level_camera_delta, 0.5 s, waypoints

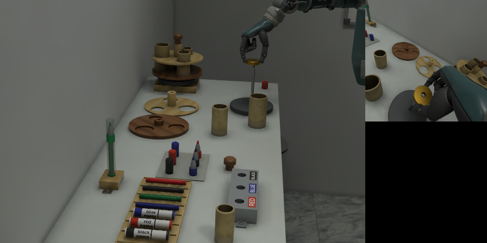R 248 544 1998, -1 96 -28, -100 -1 0, 26, tips 15 18 124, 16 74 126, 6 45 62, -10 42 56, -22 42 51. Base. Camera 723, 1 36 93, 100 -2 0

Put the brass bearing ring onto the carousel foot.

R504508494500501498485t502517497i502484497m500500500r500500500l500500500
